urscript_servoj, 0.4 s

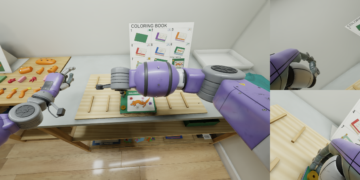R joints 102 17 -90 103 35 -88 89, 521 37 42, 0 0 -100, 100 -3 0, 24, tips 15 26 125, 24 66 125, 6 66 125, -10 43 55. L joints 59 79 -60 121 -44 -40 117, 552 294 114, 75 -8 -66, -66 7 -75, 0, tips 33 -78 95, 29 -110 121, 5 -40 64, -10 -38 59. Torso joints 382. Base. Head -3 49. Camera 179 -5 458, 65 -4 -76, -6 -100 0
servoj([1.7827, 0.3044, -1.5644, 1.7997, 0.6148, -1.5364, 1.5467]) # right
rq_move(190) # right
set_thumb([0.015, 0.026, 0.125]) # right
set_index([0.024, 0.066, 0.125]) # right
set_middle([0.006, 0.066, 0.125]) # right
set_ring([-0.010, 0.043, 0.055]) # right
servoj([1.0275, 1.3759, -1.0491, 2.1034, -0.7656, -0.6901, 2.0375]) # left
rq_move(255) # left
set_thumb([0.033, -0.078, 0.095]) # left
set_index([0.029, -0.110, 0.121]) # left
set_middle([0.005, -0.040, 0.064]) # left
set_ring([-0.010, -0.038, 0.059]) # left
set_torso([0.382])
set_base([0.000, 0.000, 0.0000])
set_head([-0.0603, 0.8619])

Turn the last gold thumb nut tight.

servoj([1.8978, 0.4966, -1.6640, 1.7619, 1.0265, -0.8562, 0.5882]) # right
rq_move(186) # right
set_thumb([0.015, 0.025, 0.125]) # right
set_ring([-0.010, 0.042, 0.061]) # right
servoj([1.0283, 1.3760, -1.0489, 2.1038, -0.7644, -0.6904, 2.0364]) # left
set_thumb([0.032, -0.078, 0.095]) # left
set_base([0.000, 0.000, 0.0001])
set_head([-0.0618, 0.8618])
